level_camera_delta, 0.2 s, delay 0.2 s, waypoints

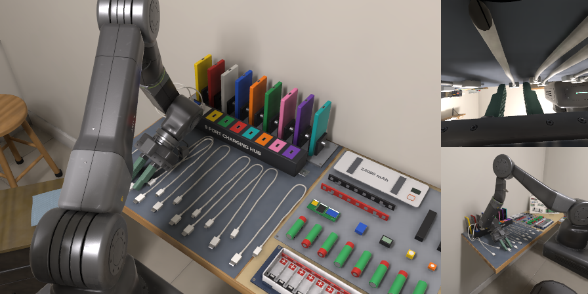R -239 821 770, -61 50 -62, 72 0 -70, 27. Base. Camera 836, -1 67 74, 100 2 0

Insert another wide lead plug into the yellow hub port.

R500500500500498500473 B500500499
